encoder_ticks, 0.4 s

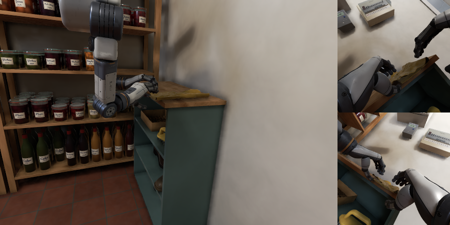R joints -9 37 -82 61 52 86 -20, 202 -122 807, 75 44 -50, 44 24 87, 60, tips 15 9 124, 21 84 125, 4 84 125, -13 85 122, -27 87 109. L joints -9 22 -74 72 57 65 -42, 258 -16 821, 75 -35 -56, -50 25 -83, 40, tips 15 -18 125, 21 -73 125, 4 -72 126, -12 -73 122, -27 -75 109. Torso joints 685. Camera -22 -865 982, 39 88 -29, 92 -39 6
1945,2468,1114,2742,2645,3029,1818,60,15,9,124,21,84,125,4,84,125,-13,85,122,-27,87,109,1949,2298,1207,2868,2699,2785,1574,40,15,-18,125,21,-73,125,4,-72,126,-12,-73,122,-27,-75,109,685

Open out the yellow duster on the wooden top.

1945,2468,1114,2742,2645,3029,1818,59,15,10,124,21,84,125,4,84,125,-13,85,122,-27,86,109,1941,2312,1211,2901,2703,2775,1559,25,15,-22,125,21,-64,126,4,-62,126,-12,-65,122,-27,-67,109,685
